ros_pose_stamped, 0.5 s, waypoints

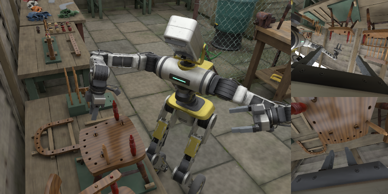R 527 -195 410, 22 -12 -97, 52 86 1, 34. L 254 328 474, 38 -86 -34, 91 41 0, 110. Base. Camera 1049 451 1089, -67 -47 -58, -59 81 3
right_pose: {position: {x: 0.5271, y: -0.1949, z: 0.4102}, orientation: {x: 0.267, y: 0.955, z: -0.030, w: 0.124}}
right_gripper: {position: 0.0342}
left_pose: {position: {x: 0.2536, y: 0.3281, z: 0.4738}, orientation: {x: 0.446, y: 0.687, z: -0.312, w: 0.482}}
left_gripper: {position: 0.1100}
base: {forward: 0.0000, left: 0.0000, turn_left: 0.000}

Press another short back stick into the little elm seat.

right_pose: {position: {x: 0.4154, y: -0.3609, z: 0.3907}, orientation: {x: 0.267, y: 0.955, z: -0.034, w: 0.124}}
left_pose: {position: {x: 0.2536, y: 0.3280, z: 0.4738}, orientation: {x: 0.446, y: 0.687, z: -0.312, w: 0.482}}
